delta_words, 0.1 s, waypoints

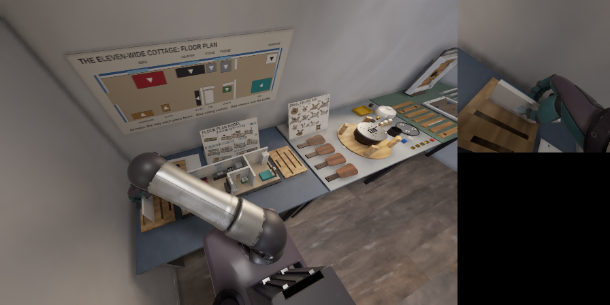R -467 810 323, 0 100 0, -93 0 -36, 23, tips 15 28 125, 24 65 125, 6 65 125, -10 40 66, -21 39 60. Base. Camera 944, 0 78 62, 100 0 0

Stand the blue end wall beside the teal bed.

R right 1 down 3 open 1t500500500i499500500m500500500r500500499l500500500 B500500500
